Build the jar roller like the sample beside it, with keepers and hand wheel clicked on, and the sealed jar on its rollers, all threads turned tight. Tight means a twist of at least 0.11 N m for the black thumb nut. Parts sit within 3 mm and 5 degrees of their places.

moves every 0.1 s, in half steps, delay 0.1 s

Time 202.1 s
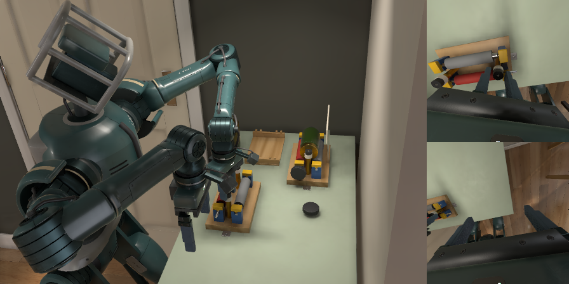C533 R477679438500600500477500403110e426629384 L492717514500600500449500414031e497645588

L500500500500390500500
L500500500500390500500
L500500500502390501500e498488495
L500500500500390500500
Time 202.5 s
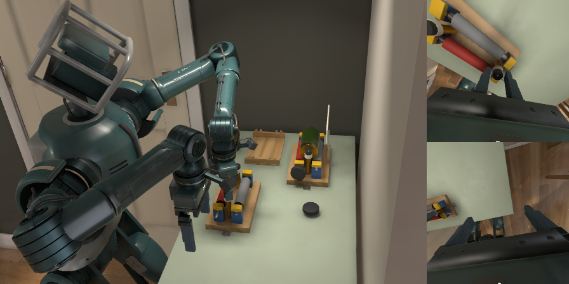C533 R477679438500600500477500403110e426629384 L492717514500600500538500408031e496643587

L500500500500390500500
L499500502500398500500e496488498
L500500500500436500500
hold
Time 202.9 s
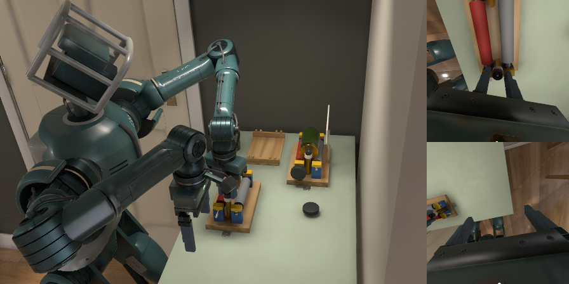C533 R477679438500600500477500403110e426629384 L492717514500600500592500460031e496640586

hold
L500500500500500500485
hold
hold
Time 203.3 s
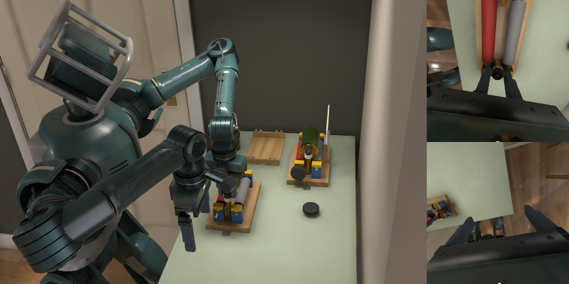C533 R477678438500600500477500403110e426629384 L492717514500600500593500463022e496640586

hold
L500500500500508500491
L500500500500546500500
L500500500500588500500
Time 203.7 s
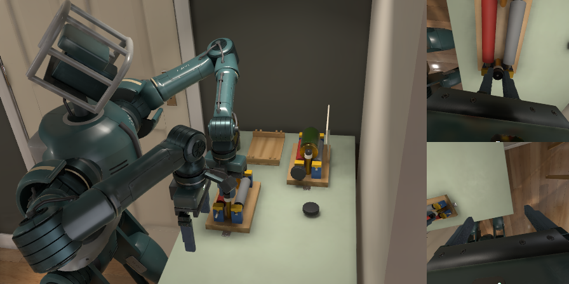C533 R477678438500600500477500403110e426629384 L492717514500600500590500457021e496641587

L500500500500606500500e502508501
L500500500500608500500
L500500500500610500500
L500500500500610500500e503510504
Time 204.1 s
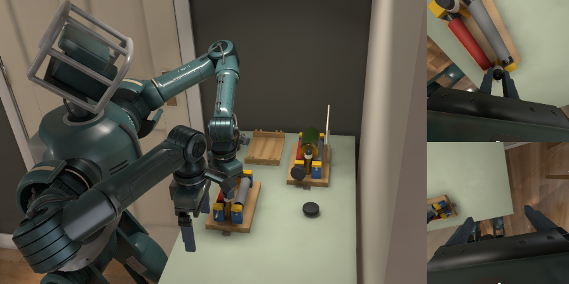C533 R477679438500600500477500403110e426629384 L492717514500600500534500406021e497644587

L500500500500610500500
L500500500500610500500e502508501
L500500500499610502500
L499500502499610502500e500506504
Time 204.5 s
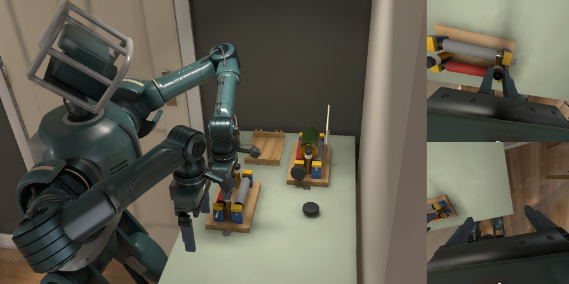C533 R477678438500600500477500403110e426629384 L492717514500600500463500407021e497645587

L501500503500610500500
L501500503500610500500
L501498503500610500500e501508503
L501498503500610500500
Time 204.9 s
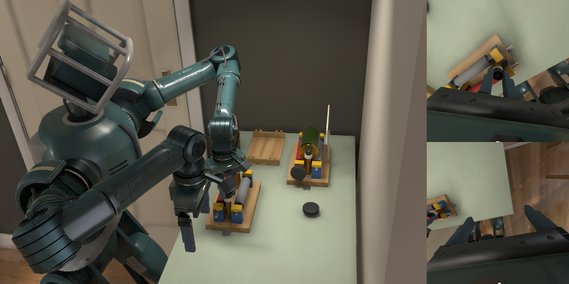C533 R477679438500600500477500403110e425629384 L492717514500600500404500474021e497647588

L501498503500610500500e500506500
L501498503500610500500
L501498503500610500500e500506500
L501498503500610500500
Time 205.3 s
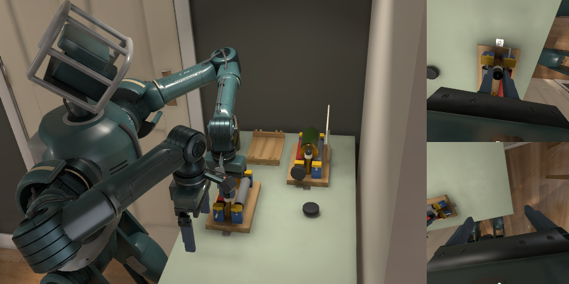C533 R477679438500600500477500403110e426629384 L492717514501600499410501544021e497649588

L504498502500610500500e500502500
L504498502502610501500
L504498502500610500500
L504498502500610500500e500506500
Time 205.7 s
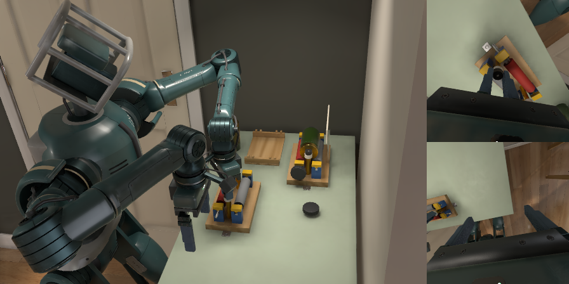C533 R477678438500600500477500403110e426629384 L492717514500600500482500598021e498651589

L504498502500610500500
L502498501500610500500e500500500
L502498501500608500500
L503498499500610500500
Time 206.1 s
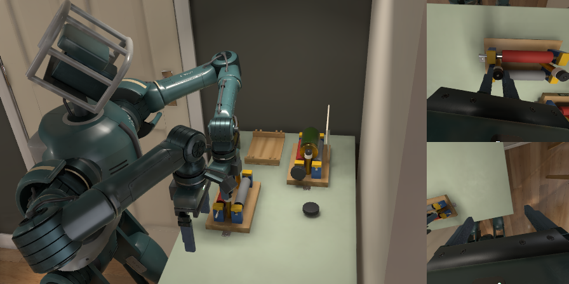C533 R477678438500600500477500403110e426629384 L492717514500600499551501586021e498651589

L503498499500610500500e501504498
L503498499500602500500
L503498499500564500500
hold
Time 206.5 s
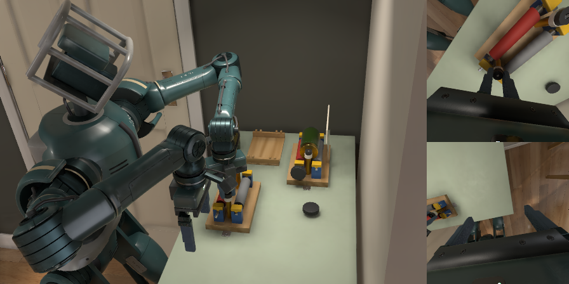C533 R477679438500600500477500403110e426629384 L492718514500600500599500517021e498653589

L503498499499504497500
hold
hold
L503498499500500500510
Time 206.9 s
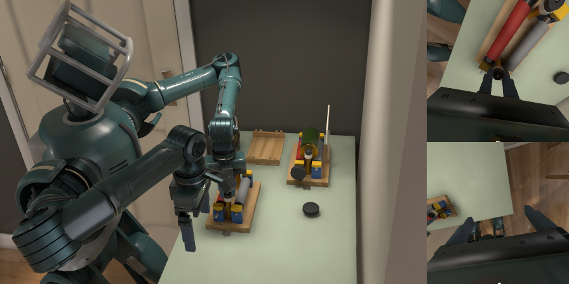C533 R477678438500600500477500403110e426629384 L492718514500600500599500512021e498653589

hold
hold
hold
L497500501501492498500
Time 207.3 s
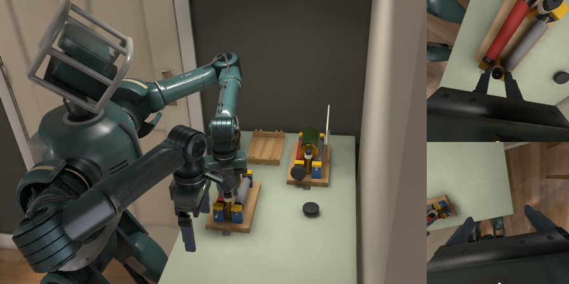C533 R477679438500600500477500403110e426629384 L493717514500600500599500512031e498653589

L500500500501454498500
L500500500500412500500e498490499
L500500500500394500500
L500500500500390500500
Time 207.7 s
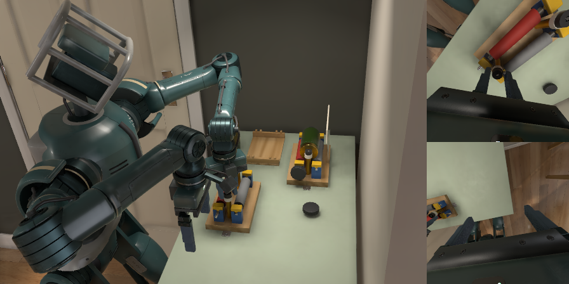C533 R477679438500600500477500403110e426629384 L493717514500600500590500545031e498652589

L498500499500390500500
L500500500500390500500e499492497
L500500500500390500500
L500500500500390500500
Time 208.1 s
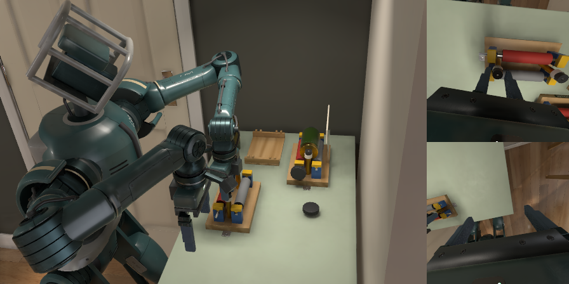C533 R477678438500600500477500403110e426629384 L492717514500600500528500596031e498651589

L499500502502390501500e499492497
L500500500502390501500
L500500500500390500500
L500500500501390498500e499490497
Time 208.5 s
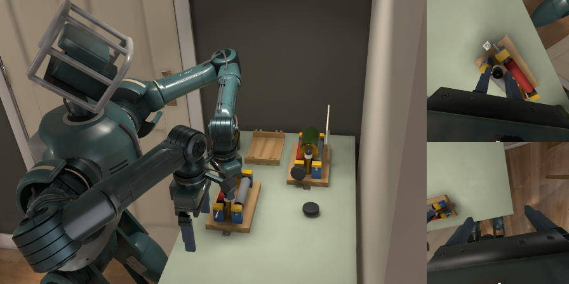C533 R477679438500600500477500403110e426629384 L492717514500600500448500586031e497650588

L500500500500390500500
L500500500500390500500
L500500500502390501500e499490497
L500500500502390501500
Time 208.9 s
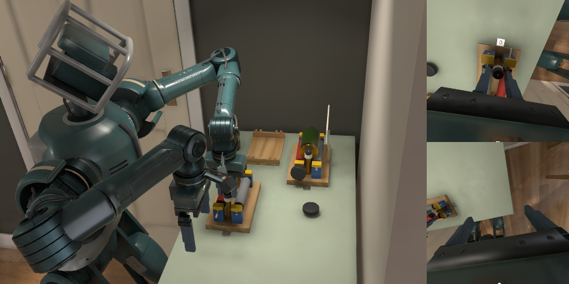C533 R477679438500600500477500403110e426629384 L492717514500600500400500510031e497648588

L500500500500390500500
L500500500500390500500e498490499
L500500500500390500500
L500500500500390500500
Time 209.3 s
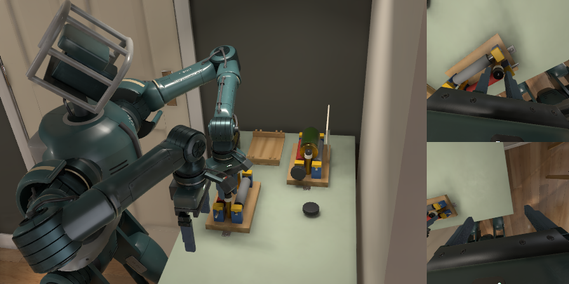C533 R477678438500600500477500403110e426629384 L492717514500600500419500442031e497646588

L500500500500390500500e497490496
L500500500500390500500
L500500500500390500500
L500500500502390501500e499490497
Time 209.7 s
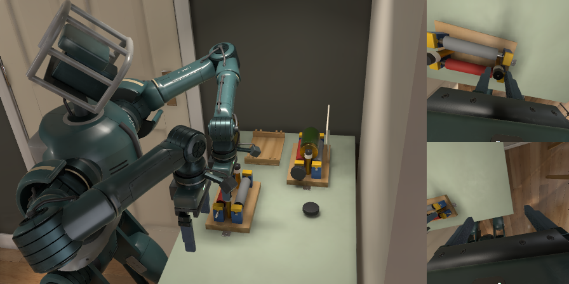C533 R477679438500600500477500403110e426629384 L492717514500600499498499400031e497644587

L500500500502392501500
L500500500501392498500
L500500500501390498500e497486496
L500500500500396500500
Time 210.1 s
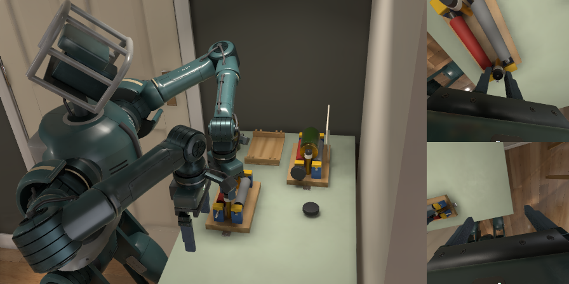C533 R477678438500600500477500403110e426629384 L492717514500600500564500423031e496643587

L500500500500436500500
L500498500500478500500
hold
L500500500500500500485
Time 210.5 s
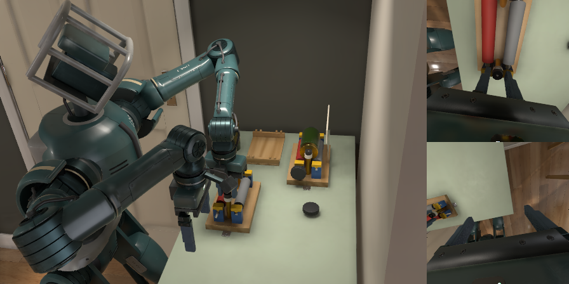C533 R477679438500600500477500403110e426629384 L492717514500600500593500463031e496641586

hold
hold
hold
L500500500500508500492
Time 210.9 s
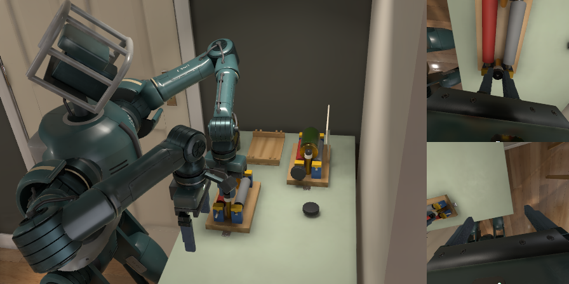C533 R477679438500600500477500403110e426629384 L492717514500600500593500463021e496641586

L500500500500542500500
L500500500500580500500e501504503
L500500500500598500500
L500500500500602500500
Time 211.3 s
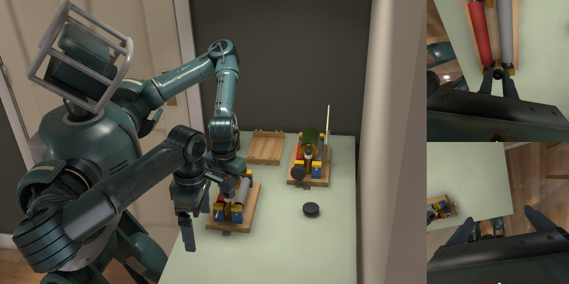C533 R477679438500600500477500403110e426629384 L492717514500600500577500437020e496642587

L500500500499602502500e502508505
L500500500499600502500
L500500500500600500500
L500500500500602500500e501506503
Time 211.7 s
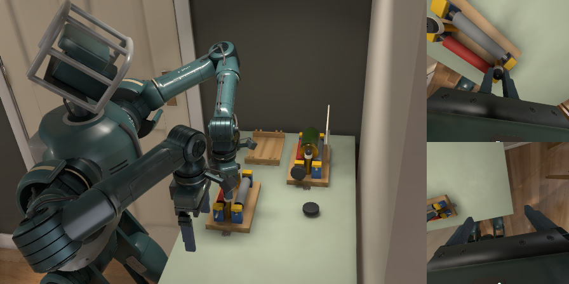C533 R477678438500600500477500403110e426629384 L492717514500600500513500401020e497644587

L500500500499602502500
L499500502499602502500
L499500502500602500500e501506503
L499500502500602500500
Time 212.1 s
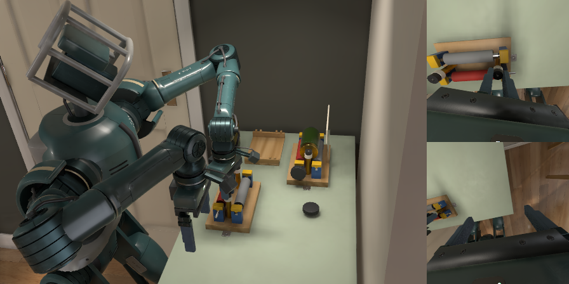C533 R477679438500600500477500403110e425629384 L492717514500600500433500426020e497646587

L501500503499602502500
L501500503499600502500e500506504
L501500503500600500500
L501500503502602501500
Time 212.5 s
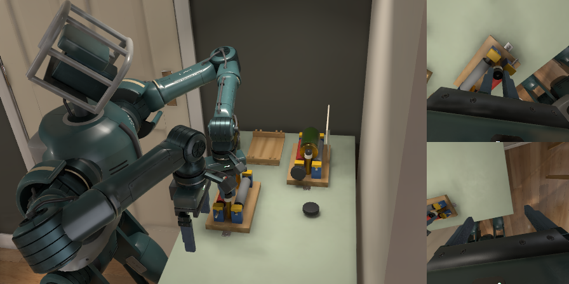C533 R477678438500600500477500403110e426629384 L492717514500600499400500492020e497648588

L501500503502602501500e502506501
L501500503500602500500
L501500503500602500500
L502500501500604500490e500502500
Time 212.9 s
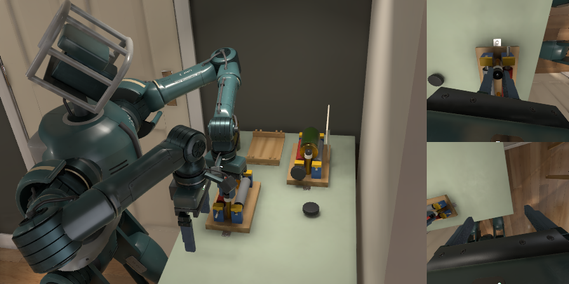C533 R477678438500600500477500403110e426629384 L492717514500600500416500555021e497649588

L500500500500604500490
L498500499500598500500
L498500499500562500500
L498500499500526500500
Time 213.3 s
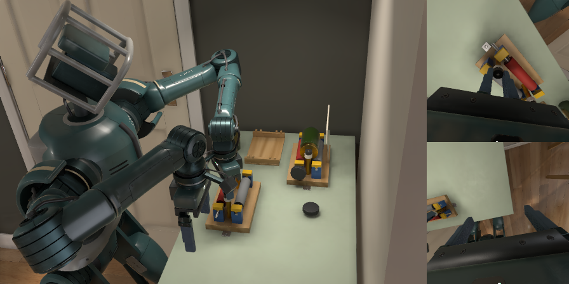C533 R477679438500600500477500403110e426629384 L493717514500600500480500598021e498651588

hold
hold
L500500500
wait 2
L500500500500532500500
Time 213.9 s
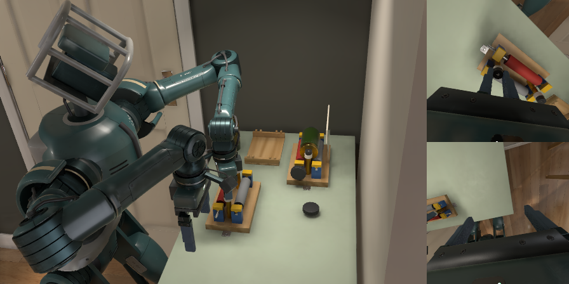C533 R477679438500600500477500403110e426629384 L493717514500600500485500599021e498651588

L500500500500558500500e500498500
L500500500500544500500
hold
hold
